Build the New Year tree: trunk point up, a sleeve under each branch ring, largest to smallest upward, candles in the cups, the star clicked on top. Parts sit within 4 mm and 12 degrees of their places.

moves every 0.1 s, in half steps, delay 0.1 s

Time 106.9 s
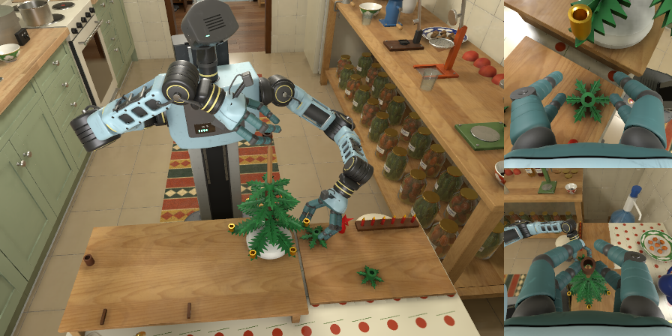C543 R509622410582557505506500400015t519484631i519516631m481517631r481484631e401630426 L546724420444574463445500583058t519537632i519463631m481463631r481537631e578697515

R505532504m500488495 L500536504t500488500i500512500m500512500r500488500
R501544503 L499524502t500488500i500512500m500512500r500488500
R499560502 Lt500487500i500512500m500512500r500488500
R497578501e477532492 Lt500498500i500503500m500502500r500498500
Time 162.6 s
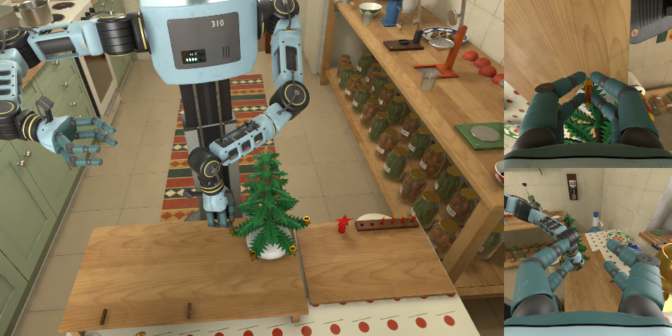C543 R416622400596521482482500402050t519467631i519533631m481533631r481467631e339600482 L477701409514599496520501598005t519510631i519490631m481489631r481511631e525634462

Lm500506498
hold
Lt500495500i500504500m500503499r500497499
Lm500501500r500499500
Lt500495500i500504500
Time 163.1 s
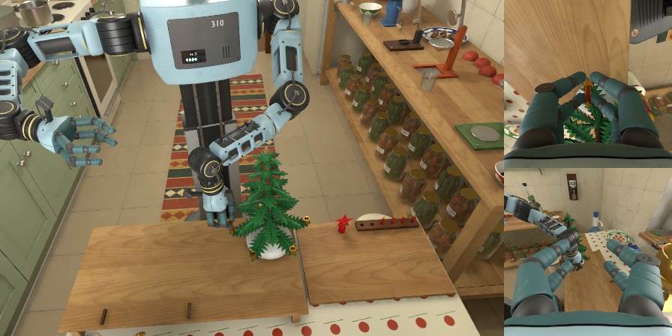C543 R416622400596521482482500402050t519467631i519533631m481533631r481467631e339600482 L477701409514599496520501598001t519508631i519491631m481489631r481511631e525634462

Lt500499500i500501500
L501502503t500493496i500511494m500514494r500487494
L501504503t500483489i500526483m500528483r500472483
L501508503t500480487i500530479m500533479r500467479
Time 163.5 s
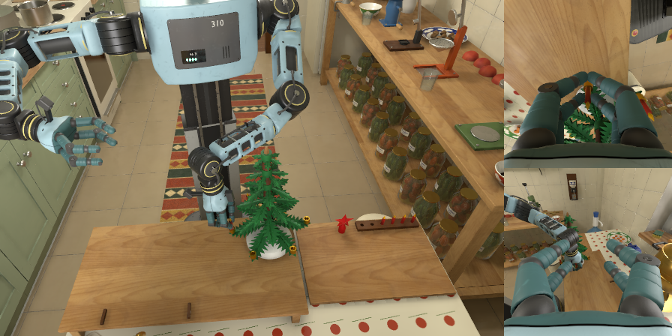C543 R416622400596521482482500402050t519467631i519533631m481533631r481467631e339600482 L477701409514599496520501598000t519505630i519494630m481490631r481510631e525634462

L502510501t500487493i500521488m500524487r500476487
L502512501t500494497i500511494m500514493r500485493
Lt500501500i500501499m500505498r500495498
Lt500502500i500500499m500504498
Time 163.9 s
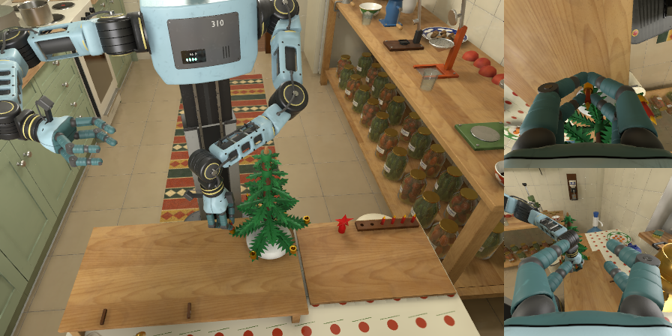C543 R416622400596521482482500402050t519467631i519533631m481533631r481467631e339600482 L477703409515599496520501598000t519505630i519494630m481490631r481510631e524635462

L505494504
L507490503e509492495
L505490502t500494497i500508496m500513495r500487495
Lt500483490i500524484m500529483r500471483
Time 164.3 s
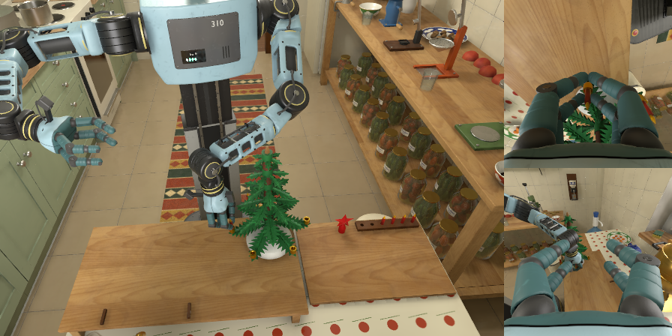C543 R416622400596521482482500402050t519467631i519533631m481533631r481467631e339600482 L477702409514599496520501598000t519507630i519493629m481489631r481511631e525634462

L503496503t500480488i500529480m500534478r500466478
Lt500487493i500520488m500526486r500475486
Lt500494497i500511494m500517492r500484492
Lt500501500i500501499m500508497r500493497
Lt500503501i500497501m500505499r500496499
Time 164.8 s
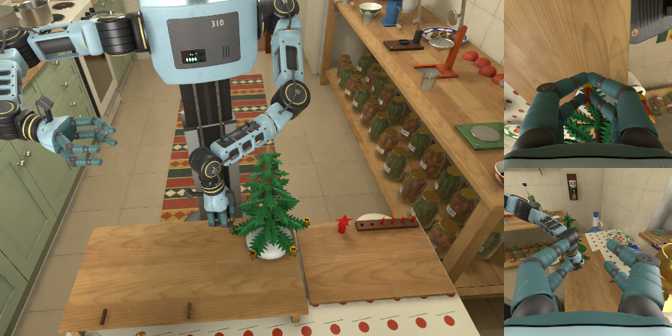C543 R416622400596521482482500402050t519467631i519533631m481533631r481467631e339600482 L477701409514599496520501598000t519505629i519494628m481490631r481510630e526634462

Lt500507501i500494501m500502499r500499499
Lt500512502i500488502m500496500r500505500
Lt500515502i500485502m500492500r500509500
Lt500511501m500491500r500509500
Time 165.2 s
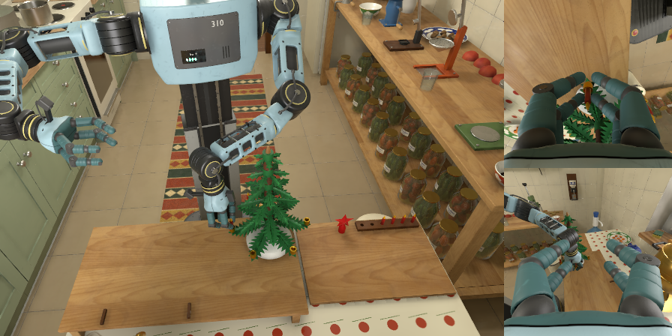C543 R416622400596521482482500402050t519467631i519533631m481533631r481467631e339600482 L477701409514599496520501598012t519515630i519487630m481487631r481513631e526634462

Lt500505500i500494501r500506500
Lm500497500
Lt500499500
Li500501500
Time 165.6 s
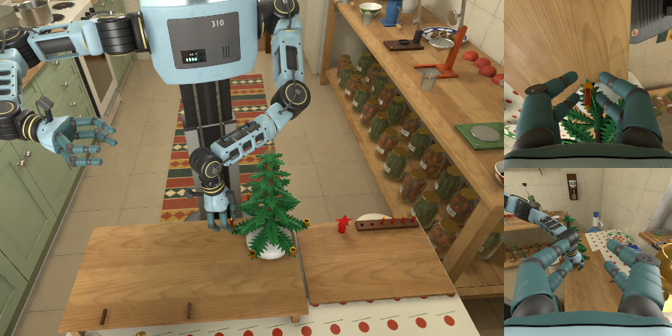C543 R416622400596521482482500402050t519467631i519533631m481533631r481467631e339600482 L477701409514599496520501598028t519522631i519478631m481480631r481520631e526634462

hold
Lt500499500
hold
L499496502t500506500i500494500m500493500r500507500
L488486503t500515500i500485500m500484500r500516500
L472474509
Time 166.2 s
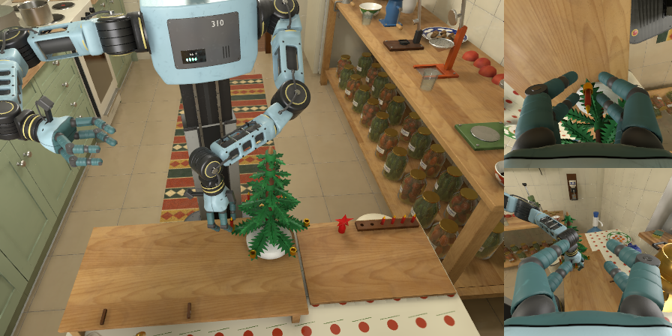C543 R416622400596521482482500402050t519467631i519533631m481533631r481467631e339600482 L477701409514599496520501598031t519524631i519477631m481477631r481523631e526634462

L450460523500498500500
L437458546500496500500
L445480587500490500500
L464510627500486500500
